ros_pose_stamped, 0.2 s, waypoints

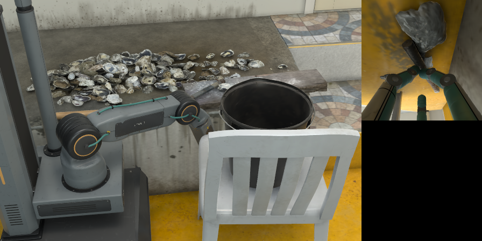R 658 238 37, 48 -2 -88, 58 76 30, 35, tips 0 -13 152, 4 1 146, -52 30 147. Camera 295 -1275 1526, 6 81 -58, 100 -9 -2
pose: {position: {x: 0.6582, y: 0.2375, z: 0.0373}, orientation: {x: 0.340, y: 0.907, z: 0.078, w: 0.236}}
gripper: {position: 0.0349}
thumb: {thumb_x: 0.0000, thumb_y: -0.0125, thumb_z: 0.1516}
index: {index_x: 0.0037, index_y: 0.0009, index_z: 0.1460}
middle: {middle_x: -0.0518, middle_y: 0.0302, middle_z: 0.1466}

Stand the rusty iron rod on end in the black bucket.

pose: {position: {x: 0.6598, y: 0.2401, z: 0.0300}, orientation: {x: 0.332, y: 0.909, z: 0.081, w: 0.237}}
gripper: {position: 0.0340}
thumb: {thumb_x: 0.0000, thumb_y: -0.0119, thumb_z: 0.1515}
index: {index_x: 0.0031, index_y: 0.0005, index_z: 0.1456}
middle: {middle_x: -0.0525, middle_y: 0.0303, middle_z: 0.1467}
